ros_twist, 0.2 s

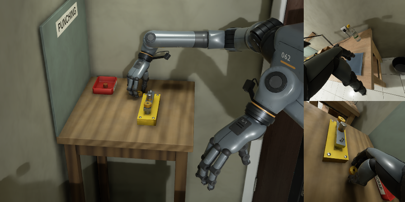R 330 -657 19, 0 0 -100, 91 42 0, 34, tips 17 22 123, 26 72 124, 6 72 125, -13 40 66. L 483 147 254, 0 0 -100, -100 0 0, 96, tips 17 13 122, 29 -106 123, 6 -107 125, -18 -107 121. Base. Camera 931 685 822, -38 -78 -50, -90 44 0

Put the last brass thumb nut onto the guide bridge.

right_twist: {linear: {x: 0.000, y: 0.000, z: 0.000}, angular: {x: 0.00, y: 0.00, z: 0.00}}
right_gripper: {position: 0.024}
right_thumb: {thumb_x: 0.000, thumb_y: 0.020, thumb_z: 0.000}
right_index: {index_x: -0.003, index_y: -0.024, index_z: 0.000}
right_middle: {middle_x: 0.000, middle_y: -0.019, middle_z: 0.000}
right_ring: {ring_x: 0.000, ring_y: 0.000, ring_z: 0.000}
left_twist: {linear: {x: 0.000, y: 0.000, z: 0.000}, angular: {x: 0.00, y: 0.00, z: 0.00}}
left_gripper: {position: 0.096}
left_thumb: {thumb_x: 0.000, thumb_y: 0.000, thumb_z: 0.000}
left_index: {index_x: 0.000, index_y: 0.000, index_z: 0.000}
left_middle: {middle_x: 0.000, middle_y: 0.000, middle_z: 0.000}
left_ring: {ring_x: 0.000, ring_y: 0.000, ring_z: 0.000}
cmd_vel: {linear: {x: 0.000, y: 0.000}, angular: {z: 0.00}}
